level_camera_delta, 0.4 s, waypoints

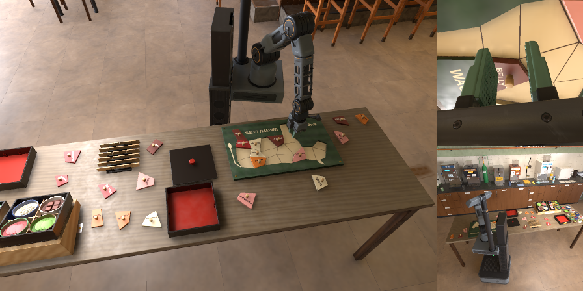R 381 1084 982, 0 100 -1, 29 0 -96, 32. Base. Camera 1148, 0 77 64, 100 0 0

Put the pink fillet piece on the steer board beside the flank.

R597500509500513500500 B500500500
